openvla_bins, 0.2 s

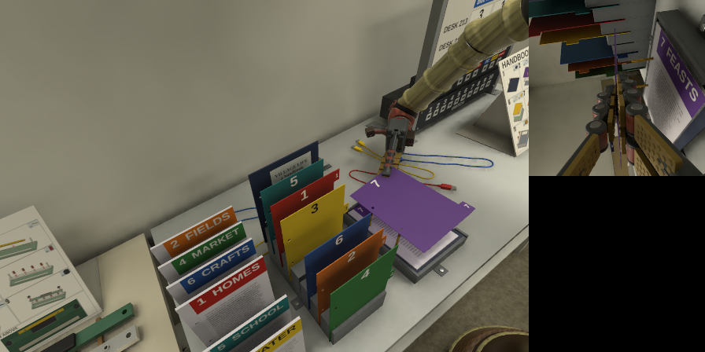R 324 -8 715, -44 73 -53, 28 67 69, 0. Base. Camera 630, -15 -74 -65

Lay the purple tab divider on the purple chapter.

128 131 130 128 127 127 0 128 128 128
